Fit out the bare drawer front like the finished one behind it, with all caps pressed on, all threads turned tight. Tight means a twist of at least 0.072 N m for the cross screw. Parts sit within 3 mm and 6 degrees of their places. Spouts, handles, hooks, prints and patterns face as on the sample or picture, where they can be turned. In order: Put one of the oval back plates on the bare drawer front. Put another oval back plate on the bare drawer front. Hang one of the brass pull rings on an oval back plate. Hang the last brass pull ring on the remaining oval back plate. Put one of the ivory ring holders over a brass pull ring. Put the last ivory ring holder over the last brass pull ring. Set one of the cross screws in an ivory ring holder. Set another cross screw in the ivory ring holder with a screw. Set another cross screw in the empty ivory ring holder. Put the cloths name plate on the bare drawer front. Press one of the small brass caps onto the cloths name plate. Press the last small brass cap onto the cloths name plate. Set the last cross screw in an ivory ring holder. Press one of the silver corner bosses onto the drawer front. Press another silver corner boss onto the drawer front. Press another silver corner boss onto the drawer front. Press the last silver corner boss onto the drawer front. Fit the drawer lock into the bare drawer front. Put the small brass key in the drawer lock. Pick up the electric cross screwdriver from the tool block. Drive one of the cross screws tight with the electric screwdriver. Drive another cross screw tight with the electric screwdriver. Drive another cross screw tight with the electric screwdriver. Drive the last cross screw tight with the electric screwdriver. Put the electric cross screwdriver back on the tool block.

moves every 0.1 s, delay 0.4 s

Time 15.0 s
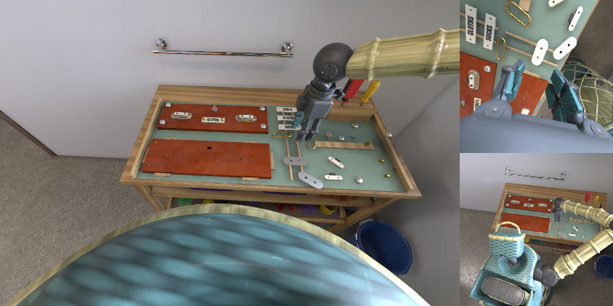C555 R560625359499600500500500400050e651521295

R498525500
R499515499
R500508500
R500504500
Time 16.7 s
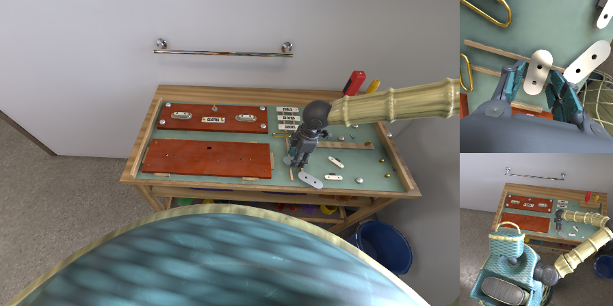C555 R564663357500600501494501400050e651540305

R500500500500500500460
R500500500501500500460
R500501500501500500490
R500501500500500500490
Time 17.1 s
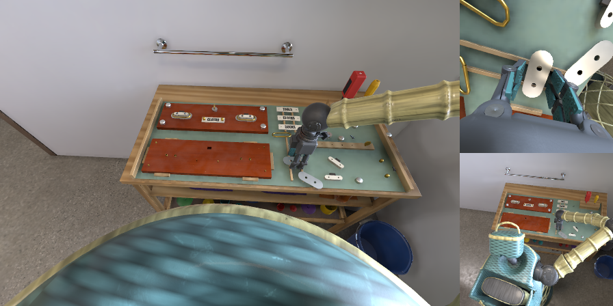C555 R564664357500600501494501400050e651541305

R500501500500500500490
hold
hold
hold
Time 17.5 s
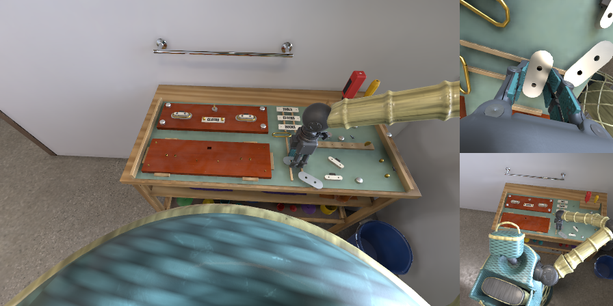C555 R565664357499600502494502400040e651541305

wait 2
R499493500
R499484500
R494472500e502487493
R487465500
R472472501
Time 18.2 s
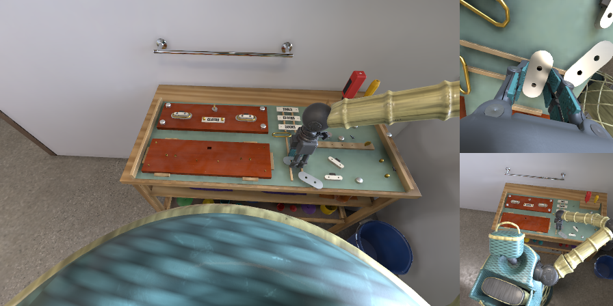C555 R565664357499600501494501400040e651541305

R458483502
R447493502
R441497503
R438500502e456501539
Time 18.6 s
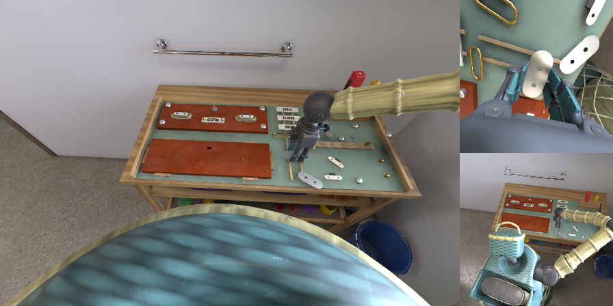C555 R560652358499600502494502400040e651536303

R438500502
R438500502
R437500502
R437500502
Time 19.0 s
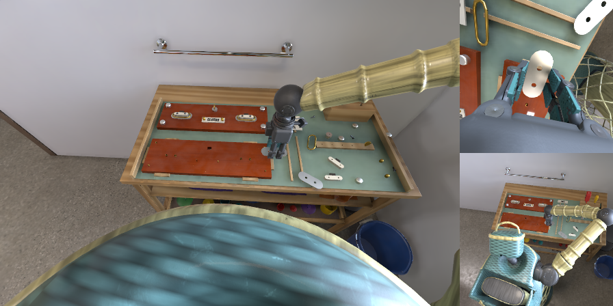C555 R537649358500600501494501400040e636531317

R438499502
R439500502
R438500502501499501500
R438500502
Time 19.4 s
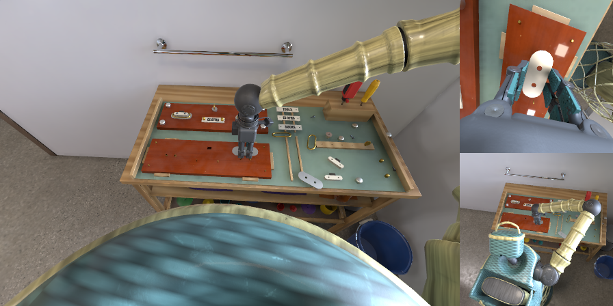C555 R510649359500600501494501400040e614532332

R438499502e447511516
R438500502
R439500502
R441500502
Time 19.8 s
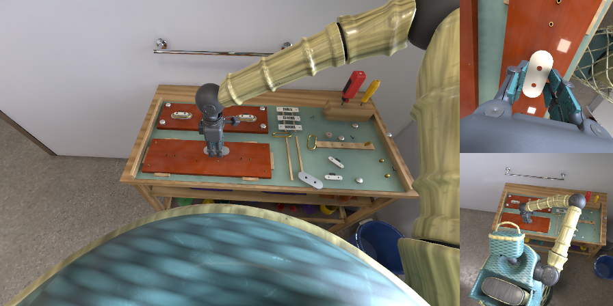C555 R483649360500600501495501400040e590533343

R446501502
R459507502
R473513502
R487515502
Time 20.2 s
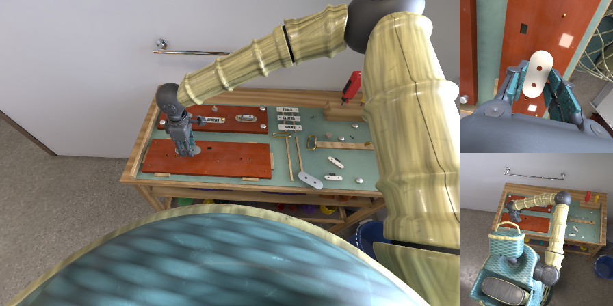C555 R456649361500600501495501400040e566538349

R496513501
R501508501
R501505500
hold
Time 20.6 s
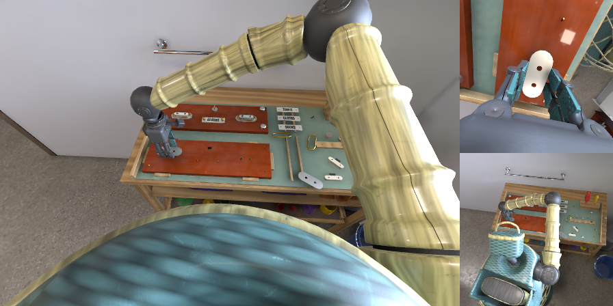C555 R440653361500600501495501400040e549543351

hold
hold
hold
hold
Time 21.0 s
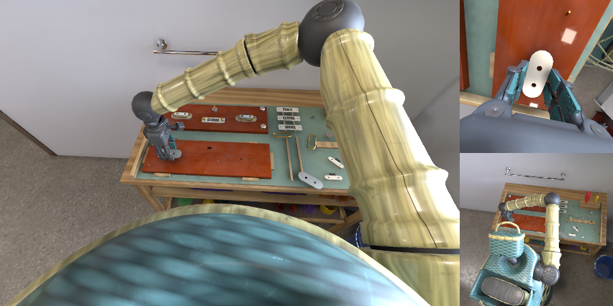C555 R439657362499600502495502400040e547546351

R501500500
hold
hold
hold
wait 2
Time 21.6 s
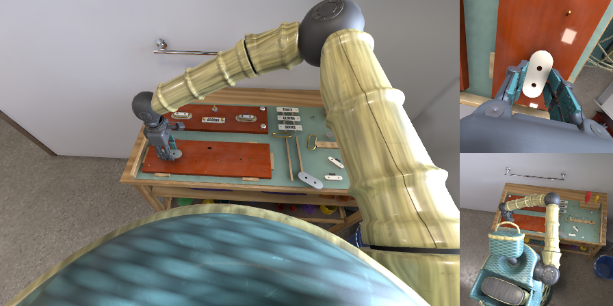C555 R440657362499600502495502400040e547546351

hold
R500500501
R500502502
R500504502500501499500
R500505501
R500505500
R500505500
R500505500
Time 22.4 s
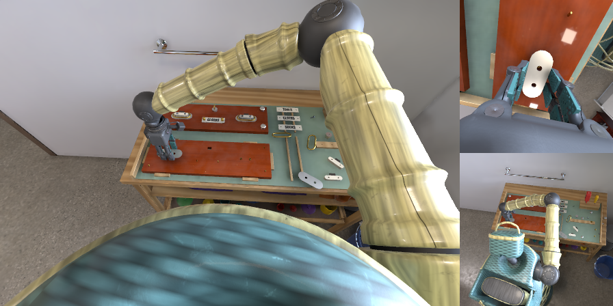C555 R440658362499600502495502400040e547547352

R500505499
R500505499
R500505500
R500505500
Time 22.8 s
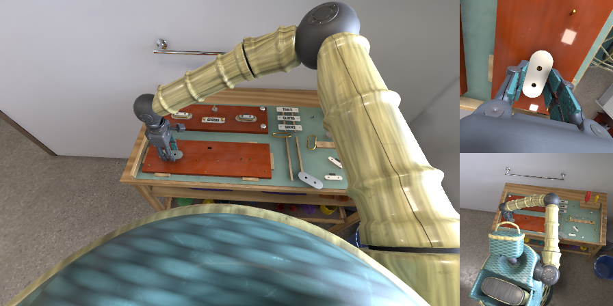C555 R440660363500600502494502400040e546548352

R500500500
hold
hold
hold
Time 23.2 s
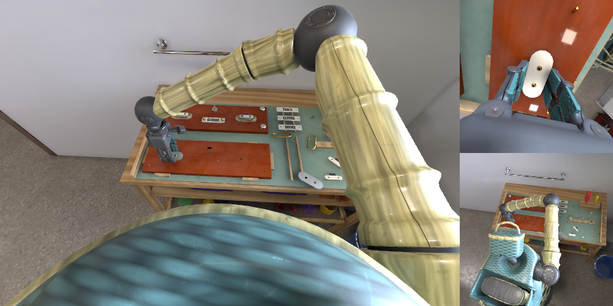C555 R440662363500600501494501400040e546550352

hold
hold
R500500500500500500510
hold
hold
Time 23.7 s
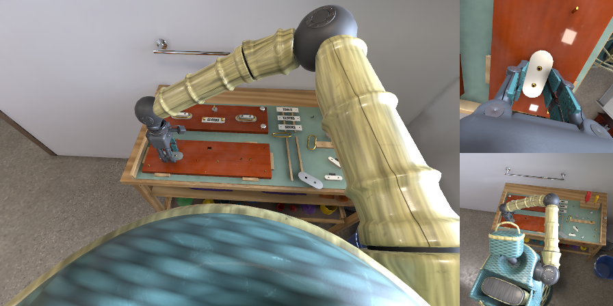C555 R440662363500600502494502400040e546549352

hold
hold
hold
R500492500
R501483500
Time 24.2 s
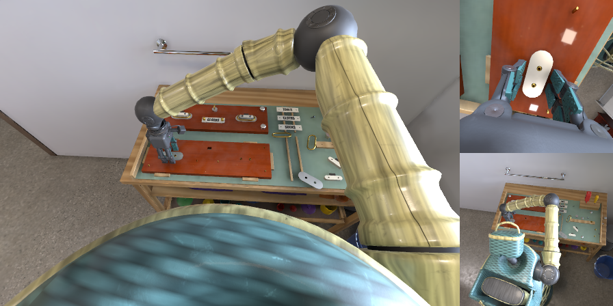C555 R440662363500600502494502400050e546549352

R506474499
R514471497500501501500
R530478495500503501500
R543488491500505501500
R553495490500505501500
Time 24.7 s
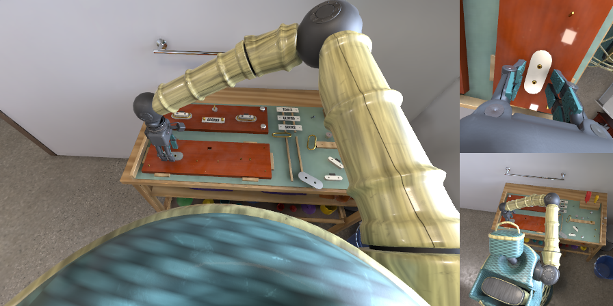C555 R440657363500600502494502400050e547547352

R558499489499505501500
R561501489499506501500
R561500489499506501500
R561500488499506501500
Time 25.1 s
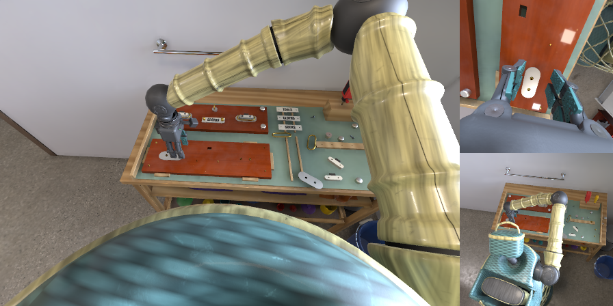C555 R454649360498600503489502401050e560539350

R561500488499506501500
R561500489499506501500
R560499489499506501500
R560500488499506501500
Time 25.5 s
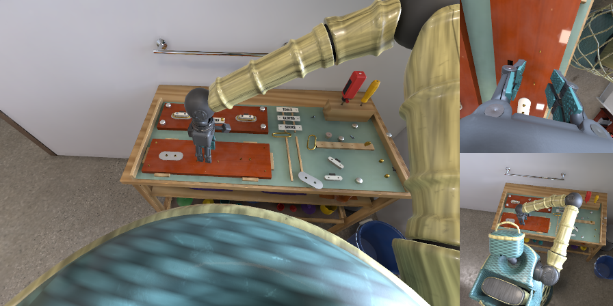C555 R484649354496600502480501402050e591533343

R561500488499506501500
R560500489500506501500e557502462
R560500489500506501500
R560500489499506501500
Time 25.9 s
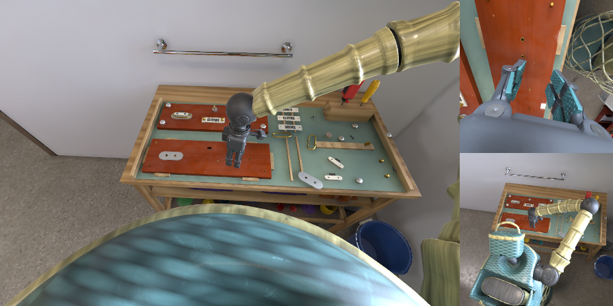C555 R507649350493600502472500404050e610531334

R560499489499506501500
R560500488499505501500
R560500488499505501500e546509443
R558500489499506501500e542512442
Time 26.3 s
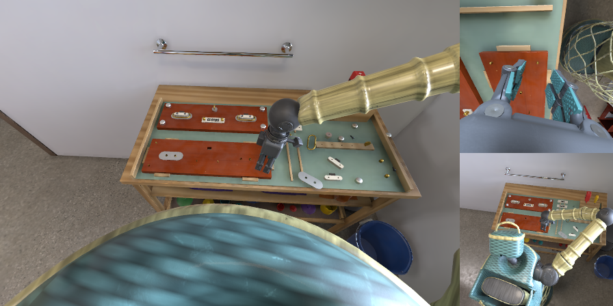C555 R534649345491600503463499407050e636531317

R554500490499506500500e537513444
R542505493499504500500e525512459
R528511495499502500500
R514513499
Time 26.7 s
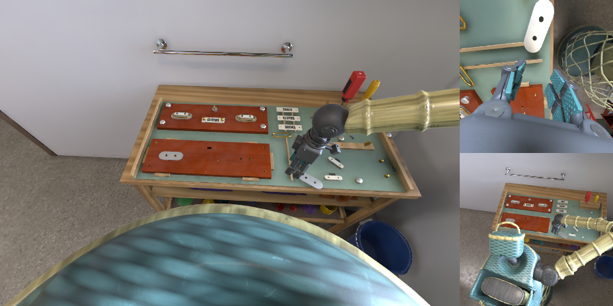C555 R560649339488599503456497410050e658533293

R505512500500501499500
R501508501
R500505500
hold
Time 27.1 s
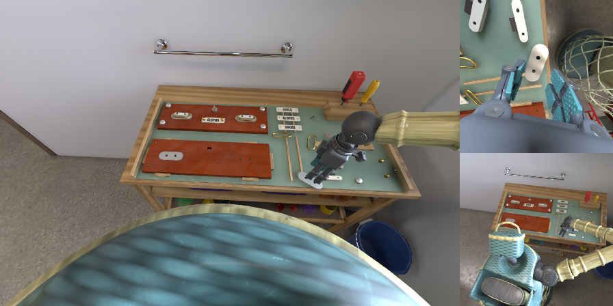C555 R576652336487599502451496413050e670539273

hold
hold
hold
hold
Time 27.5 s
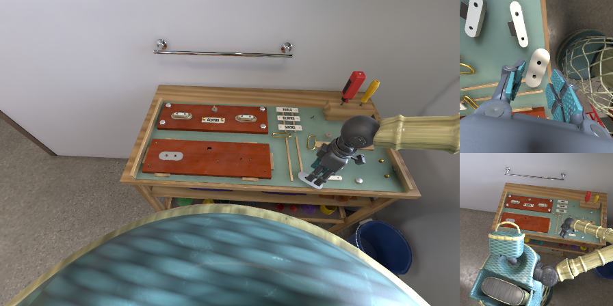C555 R577655336488599503450496413050e670541274

R499500500
R498500500
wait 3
R499506500
R498514500500501500500
